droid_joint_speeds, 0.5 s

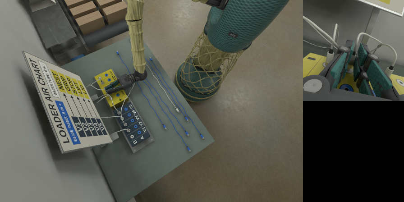R joints 118 42 14 103 0 79 148, 868 -550 915, 84 -53 1, -53 -84 1, 12. Torso joints 609. Base. Camera 1116 -165 1809, -32 -12 -94, -45 89 4

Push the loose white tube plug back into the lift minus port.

[-0.05, -0.02, 0.00, -0.03, 0.00, 0.02, 0.04, 1.00, 0.000, 0.000, 0.000, 0.000]
